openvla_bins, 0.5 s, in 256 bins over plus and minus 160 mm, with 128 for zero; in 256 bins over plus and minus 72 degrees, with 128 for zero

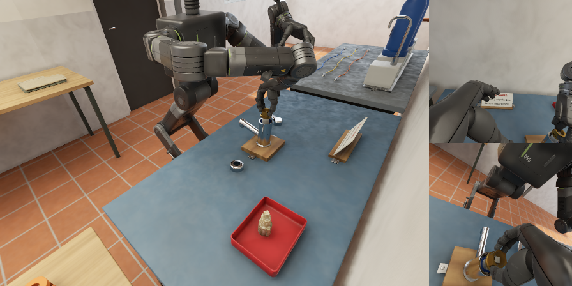R 188 -118 761, 6 80 60, -44 -52 73, 26, tips 15 27 124, 24 68 125, 7 68 125, -10 43 56, -22 42 51. L 314 -377 838, -25 96 -13, -86 -15 49, 96, tips 15 12 123, 21 -106 124, 4 -106 125, -13 -107 122, -28 -104 102. Base. Camera 546, -7 -80 -60

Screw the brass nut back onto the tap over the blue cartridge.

129 143 140 128 128 128 31 128 128 128 128 128 128 128 128 128 128 128 128 128 128 128 128 128 128 128 128 128 255 128 128 128 128 128 128 128 128 128 128 128 128 128 128 128 128 128 128
